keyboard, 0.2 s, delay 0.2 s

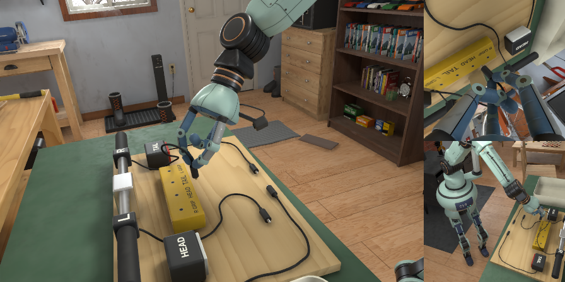R -58 299 519, -45 78 -44, -42 -62 -67, 14, tips 0 28 100, 8 0 143, -8 -1 142. Base. Camera 440, -3 45 89, 100 8 0

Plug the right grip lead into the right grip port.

> a10 f9 s7 k4 e2 j2 x2
